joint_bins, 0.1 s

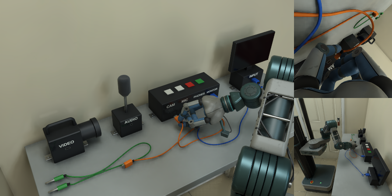R joints -39 90 51 100 -76 31 -70, 592 66 63, 44 79 -44, 20 39 90, 3, tips 0 -19 160, -15 0 129, 0 3 150, 22 0 97. Torso joints 512. Base. Camera -98 526 785, 72 -34 -60, -44 -90 -2

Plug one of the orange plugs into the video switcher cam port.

130 126 129 127 128 127 132 0 128 128 128 128 128 128 128 128 128 128 128 128 128 128 128 128
